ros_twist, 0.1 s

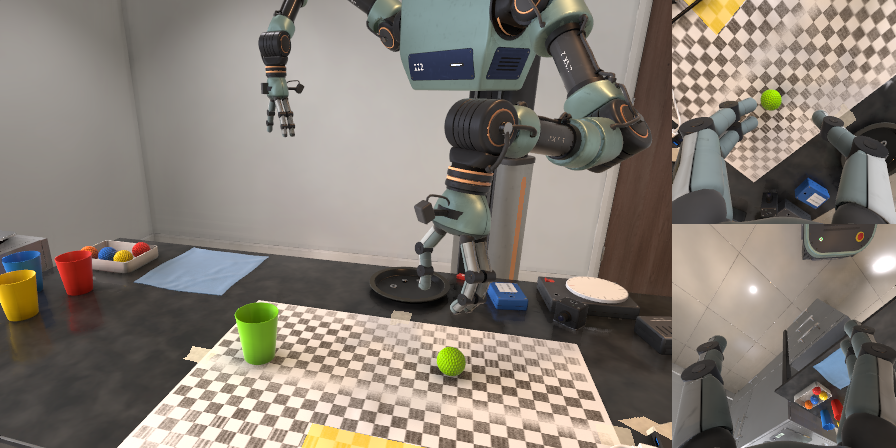R 410 -361 283, 0 0 -100, 0 100 0, 126, tips 0 -75 146, 12 74 147, -12 74 147. L 491 450 125, 17 0 -99, 0 -100 0, 61, tips 0 41 146, 12 -38 147, -12 -38 147. Camera 901 865 406, -46 -83 -30, -87 49 0

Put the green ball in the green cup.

right_twist: {linear: {x: 0.000, y: 0.001, z: 0.000}, angular: {x: 0.00, y: 0.00, z: 0.00}}
right_gripper: {position: 0.126}
right_thumb: {thumb_x: 0.000, thumb_y: 0.000, thumb_z: 0.000}
right_index: {index_x: 0.000, index_y: 0.000, index_z: 0.000}
right_middle: {middle_x: 0.000, middle_y: 0.000, middle_z: 0.000}
left_twist: {linear: {x: -0.041, y: 0.058, z: -0.104}, angular: {x: 0.00, y: 0.00, z: 0.00}}
left_gripper: {position: 0.063}
left_thumb: {thumb_x: 0.000, thumb_y: 0.000, thumb_z: 0.000}
left_index: {index_x: 0.000, index_y: 0.000, index_z: 0.000}
left_middle: {middle_x: 0.000, middle_y: 0.000, middle_z: 0.000}
